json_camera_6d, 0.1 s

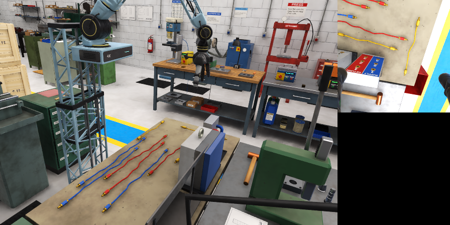R 183 -186 1332, -4 92 40, 34 -36 87, 152, tips 0 -89 176, 30 125 157, 0 86 179, -30 125 157. Base. Camera 746, 5 -92 -40
{"arm": {"position": [0.183, -0.186, 1.332], "rotation": [-0.938, -0.173, 0.301, 0.345, -0.358, 0.867], "gripper": 0.152, "thumb": [0.000, -0.089, 0.176], "index": [0.030, 0.125, 0.157], "middle": [0.000, 0.086, 0.179], "ring": [-0.030, 0.125, 0.157]}, "base": [0.000, 0.000, 0.000]}

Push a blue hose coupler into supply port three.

{"arm": {"position": [0.149, -0.154, 1.329], "rotation": [-0.929, -0.165, 0.331, 0.369, -0.356, 0.858], "gripper": 0.134, "thumb": [0.000, -0.078, 0.176], "index": [0.030, 0.125, 0.157], "middle": [0.000, 0.076, 0.179], "ring": [-0.030, 0.125, 0.157]}, "base": [0.000, 0.000, 0.000]}
